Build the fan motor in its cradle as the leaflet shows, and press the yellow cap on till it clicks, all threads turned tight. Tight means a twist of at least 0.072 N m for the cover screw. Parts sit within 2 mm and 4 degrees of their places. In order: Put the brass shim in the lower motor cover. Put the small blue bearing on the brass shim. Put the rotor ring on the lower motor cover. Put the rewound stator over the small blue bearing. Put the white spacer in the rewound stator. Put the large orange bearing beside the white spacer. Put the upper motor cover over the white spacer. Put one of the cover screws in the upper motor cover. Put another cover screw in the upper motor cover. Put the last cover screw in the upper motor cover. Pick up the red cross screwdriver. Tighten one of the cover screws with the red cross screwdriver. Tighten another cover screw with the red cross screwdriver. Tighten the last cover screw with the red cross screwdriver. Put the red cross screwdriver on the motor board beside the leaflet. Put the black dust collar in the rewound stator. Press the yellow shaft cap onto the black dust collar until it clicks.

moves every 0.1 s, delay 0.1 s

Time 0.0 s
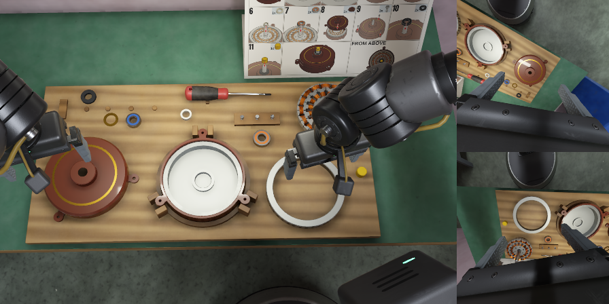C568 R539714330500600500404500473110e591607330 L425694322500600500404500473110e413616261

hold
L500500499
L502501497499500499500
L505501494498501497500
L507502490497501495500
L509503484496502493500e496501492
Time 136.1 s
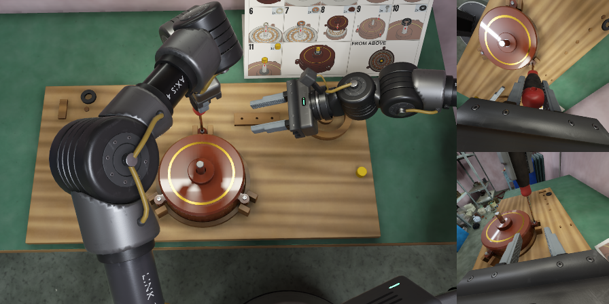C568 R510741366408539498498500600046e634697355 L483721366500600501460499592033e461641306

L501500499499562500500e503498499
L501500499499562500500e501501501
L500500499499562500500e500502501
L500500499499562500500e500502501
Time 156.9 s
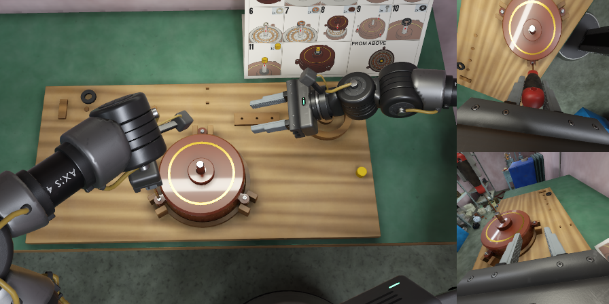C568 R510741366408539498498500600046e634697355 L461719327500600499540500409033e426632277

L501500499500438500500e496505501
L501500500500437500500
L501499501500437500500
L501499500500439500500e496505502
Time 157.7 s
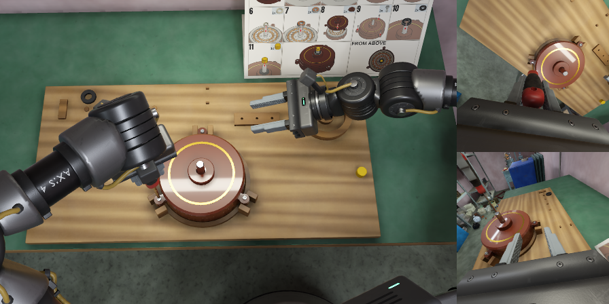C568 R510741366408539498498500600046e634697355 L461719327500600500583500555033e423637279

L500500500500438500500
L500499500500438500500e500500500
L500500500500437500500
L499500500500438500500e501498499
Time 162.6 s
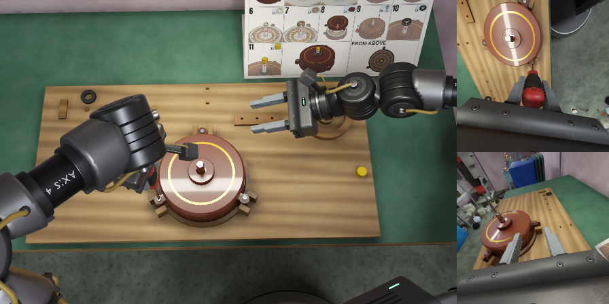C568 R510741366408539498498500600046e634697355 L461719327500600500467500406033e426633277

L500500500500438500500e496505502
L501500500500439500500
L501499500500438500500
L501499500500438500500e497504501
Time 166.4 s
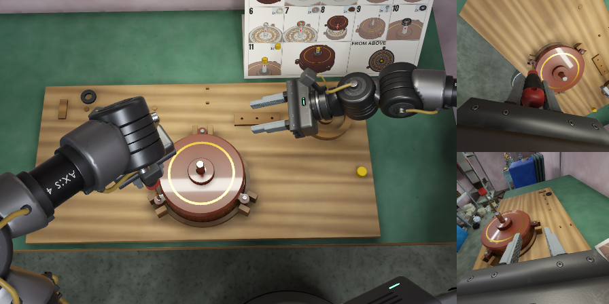C568 R510741366408539498498500600046e634697355 L461721327500600500588500548033e426632277

L500501499500562500500
L500501500499562499500
L500501500499561500500
L500501500500562500500e498504502
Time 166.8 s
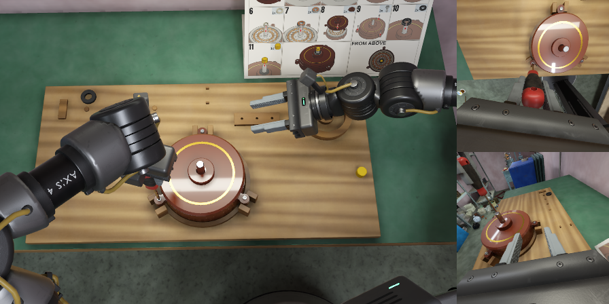C568 R510741366408539498498500600046e634697355 L461721327500600500593500464033e427632277

L500501500500562500500
L500501500500561499500
L500501500499561499500
L500501500500562500500e498502501
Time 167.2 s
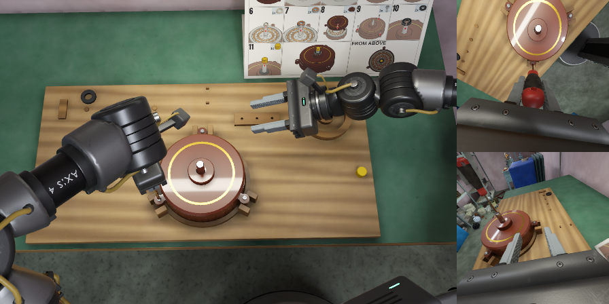C568 R510741366408539498498500600046e634697355 L461721327499600500533500406033e427632277

L500501500500562500500
L500501500500562500500
L500501500499558499500
L500501500499538500500
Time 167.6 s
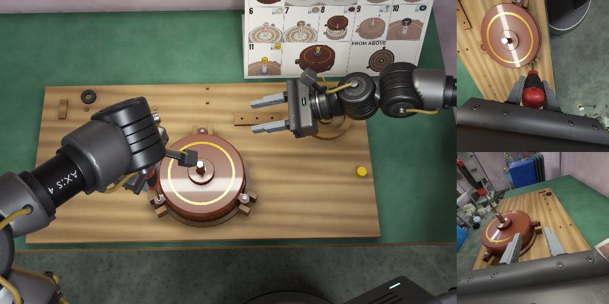C568 R510741366408539498498500600046e634697355 L461721327499600500449500414033e427632277

L500501500500515500500
hold
hold
hold
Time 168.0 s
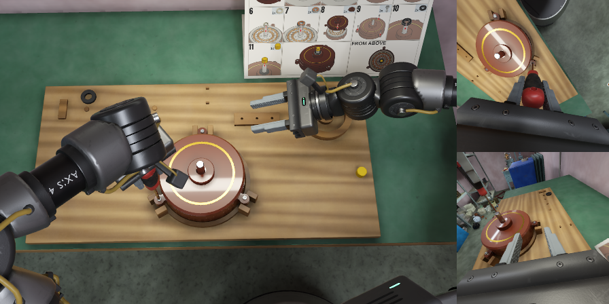C568 R510741366408539498498500600046e634697355 L461721327499600500423500436033e427632277

L500497500
L500493500500496500500
L500493500500476500500
L501496499500453500500
L501499499500441500500e497504502
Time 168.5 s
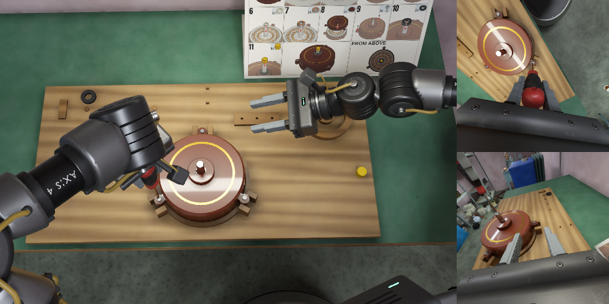C568 R510741366408539498498500600046e634697355 L461720327499600500432500427033e427631276

L500500500500438499500
L500500500500439500500
L500500499500438500500e497504502
L501500499500438500500
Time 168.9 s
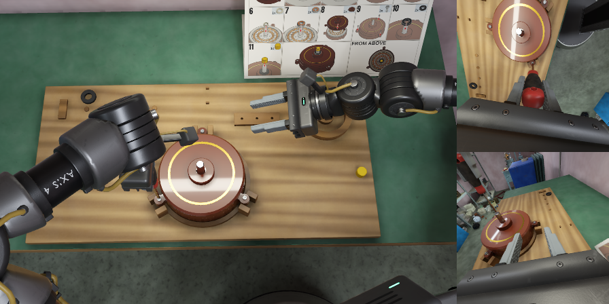C568 R510741366408539498498500600046e634697355 L461720327500600500509500400033e425634277

L501499500500438500500
L501500500500438500500e497505502
L500500500500437500500
L500500500500438500500
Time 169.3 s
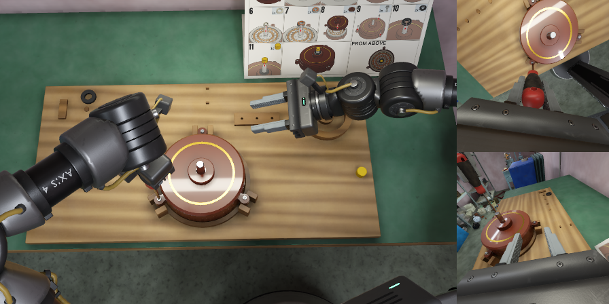C568 R510741366408539498498500600046e634697355 L461720327500600499582500443033e424636278

L500500500500439500500e497504502
L500500500500438500500e503496498
L501500500500438500500
L501499500500438501500e501499500
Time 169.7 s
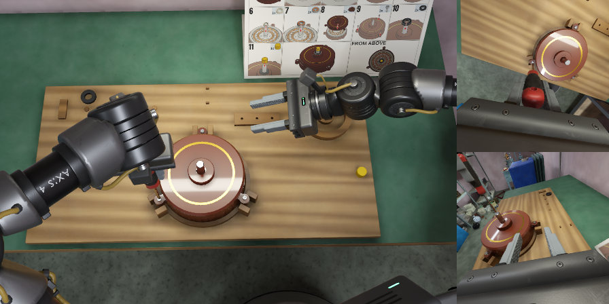C568 R509741366408539498498500600046e634697355 L461720327501600500597499525033e423637279

L500499500500438500500
L499500500500437500500e498502501
L499500500500438500500e502496498
L500500500500438500500
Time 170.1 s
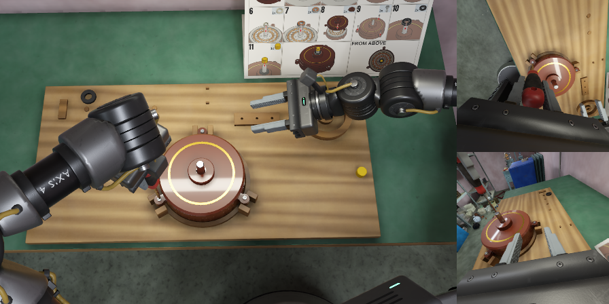C568 R510741366408539498498500600046e634697355 L461720327500600500552500585033e423637279

L501499500500438500500e500500500
L500500500500438500500
L499500500500442500500e501500500
L499500500500462500500
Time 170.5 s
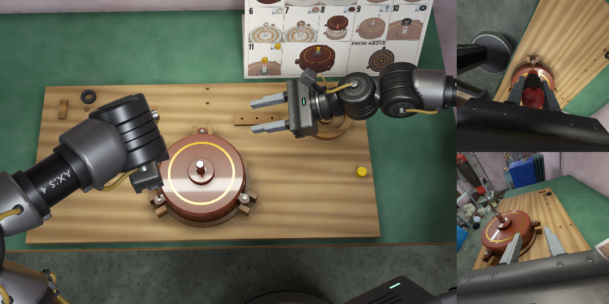C568 R510741366408539498498500600046e634697355 L461720327500600501459500591033e423637279

L500499499500485500500
L501499499
hold
hold
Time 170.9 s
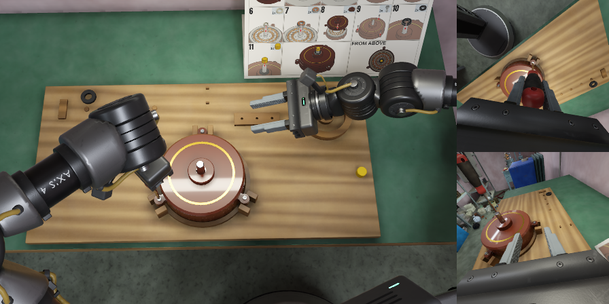C568 R510741366408539498498500600046e634697355 L461720327500600501431499572033e423637279

hold
L499500500
L499501500
L499504500500499500500
L500505500500503500500
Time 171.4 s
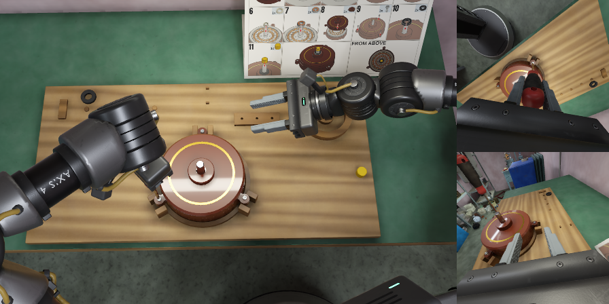C568 R510741366408539498498500600046e634697355 L461720327500600501431499572033e423637279

L500504500500524500500e501498500
L500501500500547500500e503495498
L500501499500559500500
L501501499500562500500e504495498
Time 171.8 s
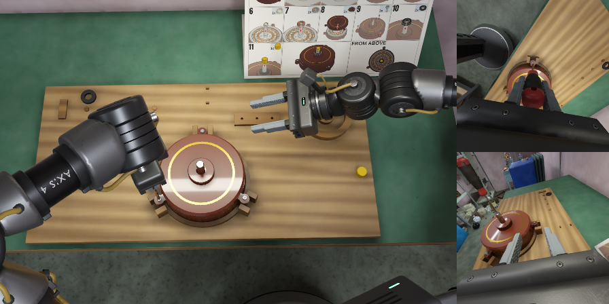C568 R510741366408539498498500600046e634697355 L461721327500600500456500590033e423637279

L500501500500562500500
L500501500500562500500
L500501499500562500500e504495498
L500501499500562500500
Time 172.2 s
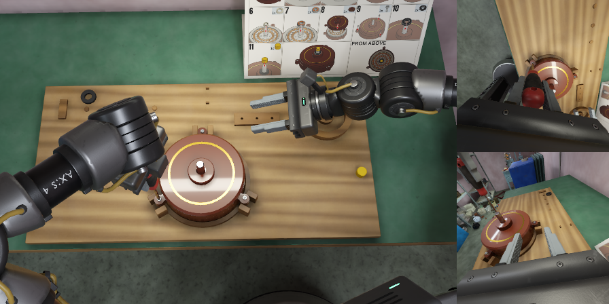C568 R510741366408539498498500600046e634697355 L461721327500600500550500586033e424635278

L500501500500562500500
L500501500499562500500e506494499
L500501500499562500500e504497500
L500501499500562500500e499502502
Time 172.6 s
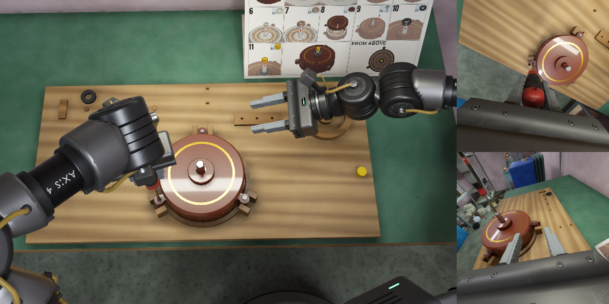C568 R510741366408539498498500600046e634697355 L461721327500600500598500518033e426633277

L500501499500563500500
L500501500500562500500
L500501500500562500500
L500501500499562500500e498503501
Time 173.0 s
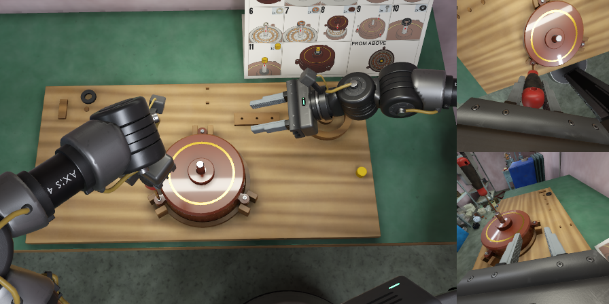C568 R510741366408539498498500600046e634697355 L461722327500600500577500436033e426632277

L500501500499562500500
L500501500499562500500
L500501500500562499500
L500501499500563499500e503495497
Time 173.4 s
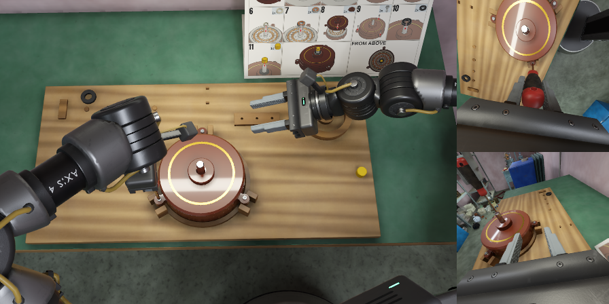C568 R510741366408539498498500600046e634697355 L461722327499600500501500400033e427633278

L500501500500562500500
L501501500499558500500
L501501500499537500500
L500501500499515500500
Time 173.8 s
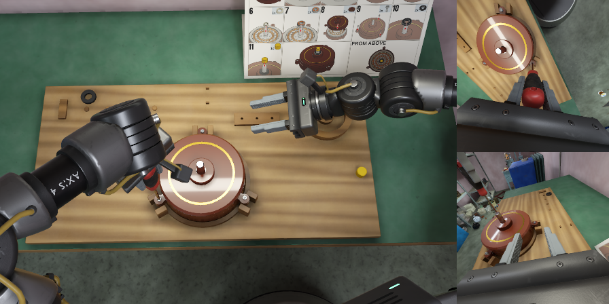C568 R510741366408539498498500600046e634697355 L461722327499600500427500431033e428630276

L500501500500503499500
hold
hold
L500497500
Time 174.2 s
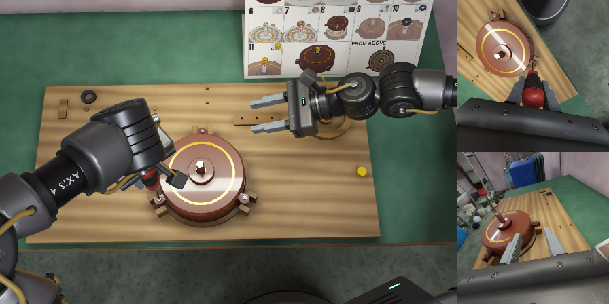C568 R510741366408539498498500600046e634697355 L461722327499600501423500436033e428630276

L500493500499495500500
L501493500500475500500
L501496499500453500500e499501500
L500499499500441500500e497504501
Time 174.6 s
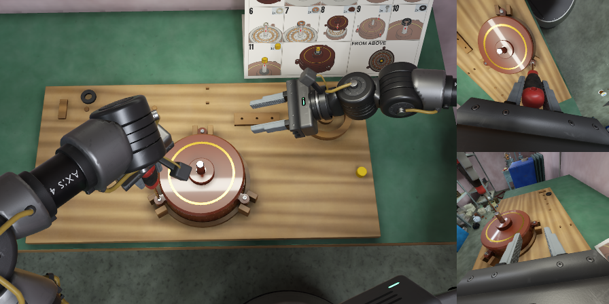C568 R510741366408539498498500600046e634697355 L461720327499600500439500421033e428630276

L500500500500438500500
L500500500500439500500
L500500500500439500500e496505502
L501500499500438500500
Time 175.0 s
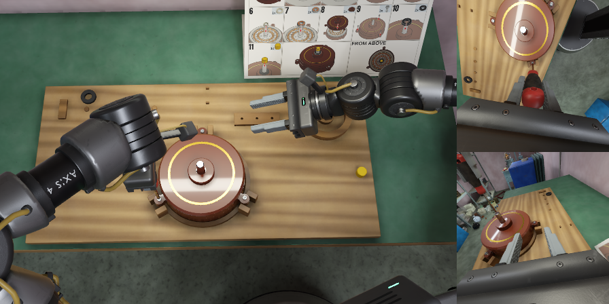C568 R510741366408539498498500600046e634697355 L461720327500600499520499402033e427632277

L501500499500439500500
L500500500501439500500e496504502
L500500500500438500500
L500499500500437500500
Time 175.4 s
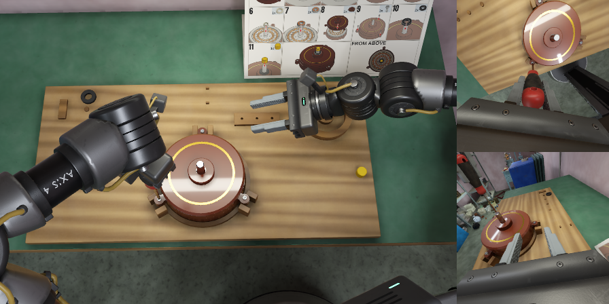C568 R510741366408539498498500600046e634697355 L461720327500600500588500452033e425634278

L501500500500438500500
L501500500500438500500e498504502
L500500500500439500500
L500499500500439500500e499502501
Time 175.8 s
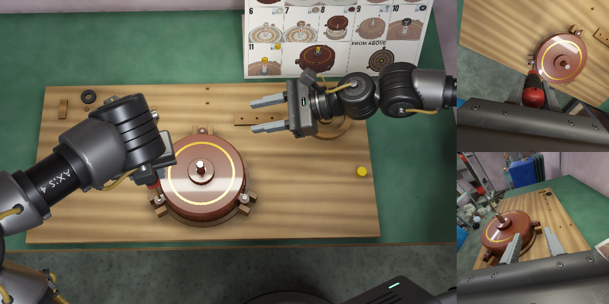C568 R510741366408539498498500600046e634697355 L461720327501600500593500536033e423637279

L500500500500437500500e503497498
L500500500500438500500
L500499500500438500500e500500500
L500499500500438500500
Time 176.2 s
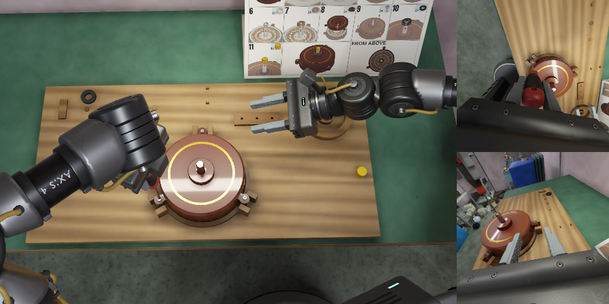C568 R510741366408539498498500600046e634697355 L461720327500600500533500594033e423637278

L500500500500438500500e500501502
L500500500500438500500e503496499
L500500500500441500500
L500499500500462500500e501499499
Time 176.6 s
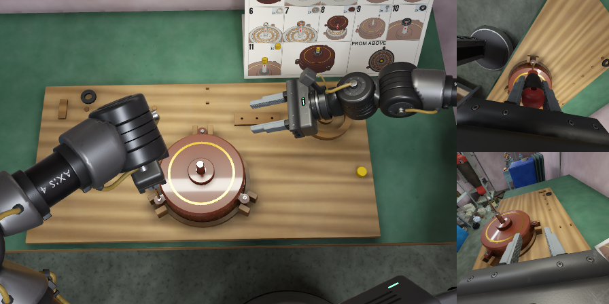C568 R509741366408539498498500600046e634697355 L461720327500600500450499586033e423637279

L500500500500484499500
hold
hold
hold
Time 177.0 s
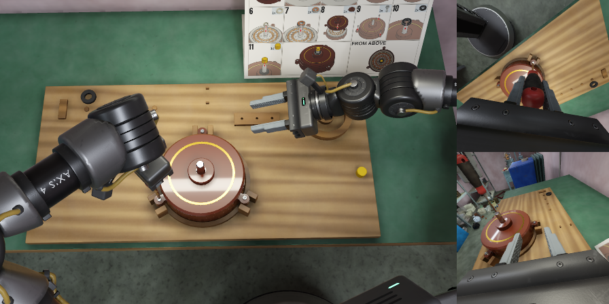C568 R510741366408539498498500600046e634697355 L461720327501600500430500572033e423637278

L499500499
L498501499
L498503499
L500505500500504500500
L501504500500524501500
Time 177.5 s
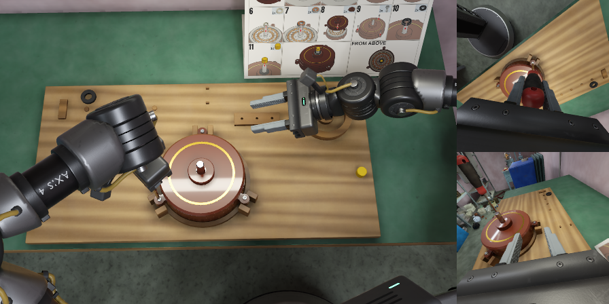C568 R510741366408539498498500600046e634697355 L461721327501600501431500572033e423637278

L501502500500546501500e504495500
L500500499500559500500
L500500499500562500500
L500500499500562500500e504494497
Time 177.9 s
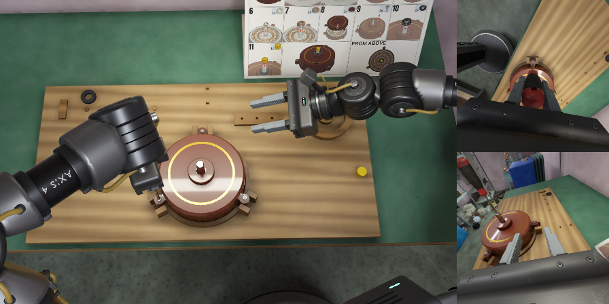C568 R510741366408539498498500600046e634697355 L461722327500600501476499597033e423636278

L500500499499561500500
L501500499500562500500
L501500499500563501500e506494499
L500500500499562500500
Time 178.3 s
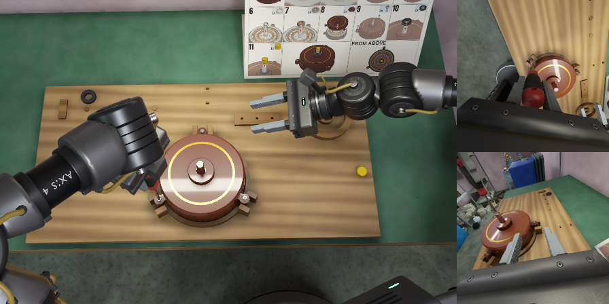C568 R510741366408539498498500600046e634697355 L461722327500600500559499581033e425634277

L500500500499561500500
L500501500500561500500e499502501
L500501499500563500500
L500501499500563500500
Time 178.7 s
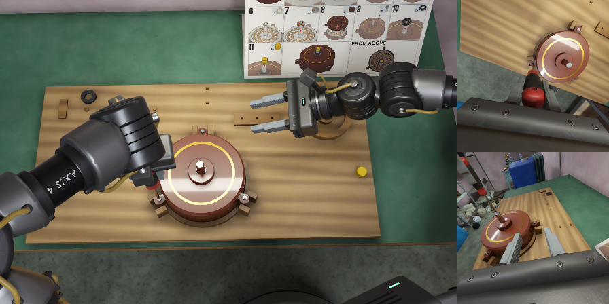C568 R510741366408539498498500600046e634697355 L461722327500600500600500507033e426633277

L500501500499563500500
L500501500499562500500
L500501500499561500500e498503502
L500501500500562500500
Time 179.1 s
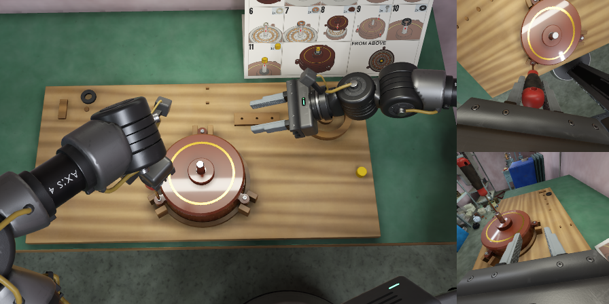C568 R510741366408539498498500600046e634697355 L461722327499600500569500428033e427632277

L500501500500562499500
L500501500499562499500
L500501500499562500500e498503501
L500501500500562500500
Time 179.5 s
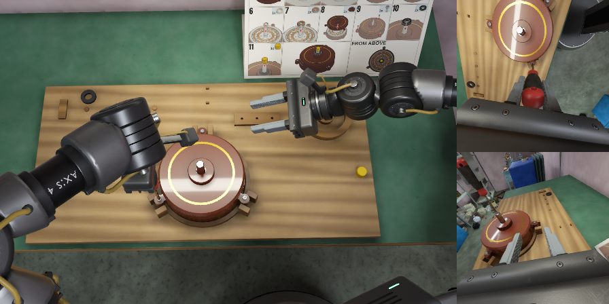C568 R510741366408539498498500600046e634697355 L461722327499600500501500400033e427632277

L500501500500558499500
L500501499500537499500
L500501500500515500500
L500501500499503500500
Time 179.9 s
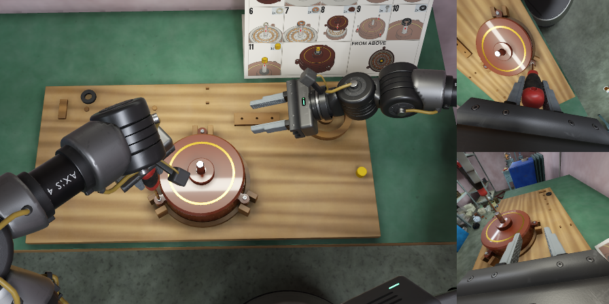C568 R510741366408539498498500600046e634697355 L461722327499600501425500434033e426633277

hold
hold
hold
L500496499
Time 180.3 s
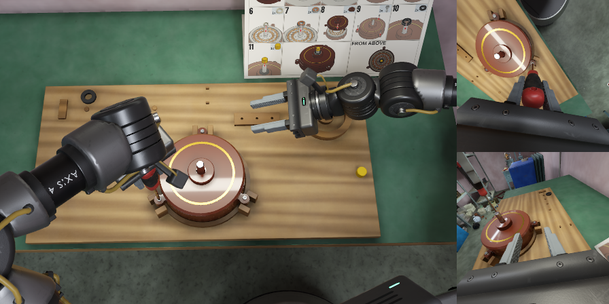C568 R510741366408539498498500600046e634697355 L461722327499600500423500436033e426633277

L500493499500495500500
L500493499500477500500
L501497500500457500500
L501499500500445500500e497503502
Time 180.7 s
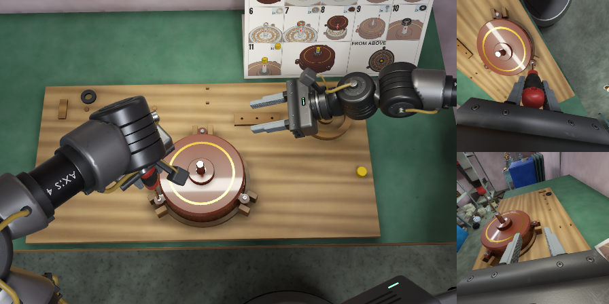C568 R510741366408539498498500600046e634697355 L461720327499600500431500428033e426632277

L500500500500444500500
L500500500500443500500
L500500499500443500500e496504501
L500500499501443500500
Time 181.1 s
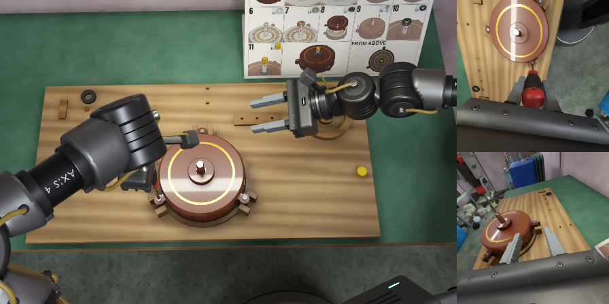C568 R510741366408539498498500600046e634697355 L461720327499600499501499400033e425634278

L501499500501443500500
L501500500500443500500
L500500500500443500500e498504502
L500500500500443500500
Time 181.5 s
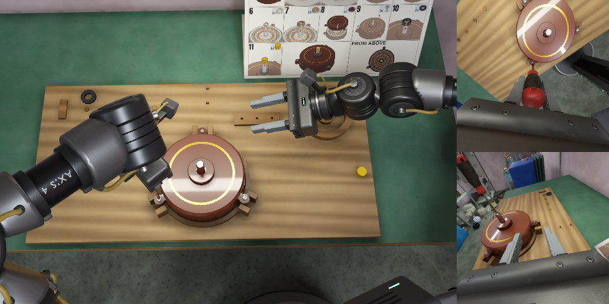C568 R510741366408539498498500600046e634697355 L461720326500600500573500432033e423636279

L500499500500442500500
L501500500500443500500e502496498
L500500500500443500500
L501499500500443500500e501497498
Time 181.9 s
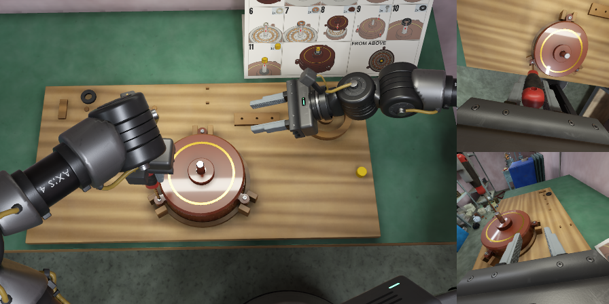C568 R510741366408539498498500600046e634697355 L461720327500600500600500505033e423637279

L501499500500446500500
L500500500500465500500
L499500500500486500500
hold
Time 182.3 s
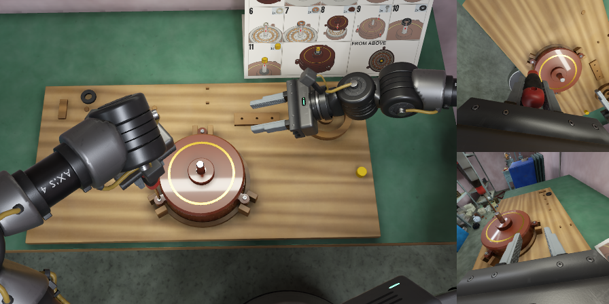C568 R510741366408539498498500600046e634697355 L461720327500600500574500568033e423637279

hold
L501500499500500500500
hold
L500500500
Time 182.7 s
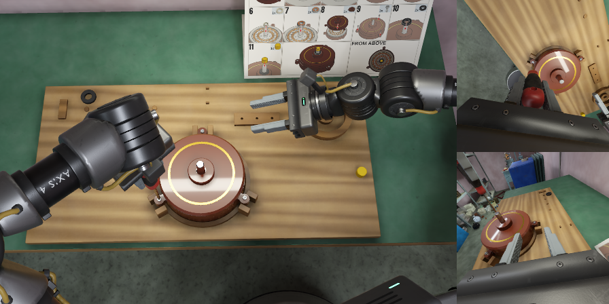C568 R510741366408539498498500600046e634697355 L461720327500600500572500569033e423637279

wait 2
L499500501
L498501501
L498504501
L499506500500503500500
